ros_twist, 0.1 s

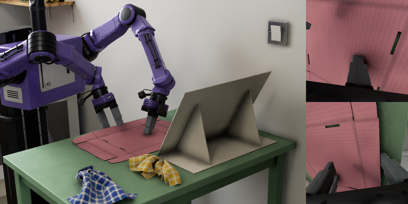R 376 32 39, 39 3 -92, -89 27 -37, 94. L 506 87 15, -12 -41 -91, 30 86 -42, 0. Base. Camera 1570 -1429 685, -54 79 -28, 83 56 -3

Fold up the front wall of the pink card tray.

right_twist: {linear: {x: 0.001, y: -0.002, z: 0.030}, angular: {x: -0.07, y: -0.31, z: -0.03}}
right_gripper: {position: 0.094}
left_twist: {linear: {x: 0.000, y: 0.000, z: 0.000}, angular: {x: 0.00, y: 0.00, z: 0.00}}
left_gripper: {position: 0.000}
cmd_vel: {linear: {x: 0.000, y: 0.000}, angular: {z: 0.00}}
